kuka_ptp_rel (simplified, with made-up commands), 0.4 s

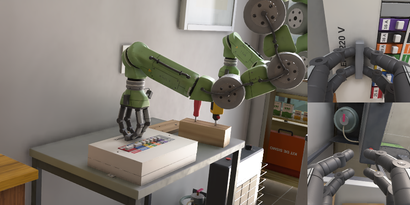R joints 26 -20 79 56 116 153 -100, 439 -372 965, 0 0 -100, -98 -18 0, 14, tips 19 -15 146, 18 15 147, -18 15 147, -18 -16 147. L joints 18 -27 77 60 121 145 103, 429 316 927, -3 0 -100, -100 1 3, 9, tips 18 13 146, 18 -12 146, -18 -11 146, -18 13 146. Torso joints 752. Base. Camera -371 1343 1313, 57 -80 -21, -80 -59 8

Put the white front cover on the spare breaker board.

R: PTP_REL {A1 -0.04, A2 0.07, A3 -0.04, A4 -0.04, A5 -0.01, A6 0.00, A7 0.03}
R: GRIP(14.1)
L: PTP_REL {A1 0.40, A2 -0.47, A3 -0.42, A4 1.66, A5 0.87, A6 -0.54, A7 0.68}
L: GRIP(15.3)
L: SET_thumb({thumb_x 0.0, thumb_y 9.1, thumb_z 1.2})
L: SET_index({index_x 0.0, index_y -12.0, index_z 1.6})
L: SET_middle({middle_x 0.0, middle_y -12.1, middle_z 1.6})
L: SET_ring({ring_x 0.0, ring_y 11.1, ring_z 1.8})
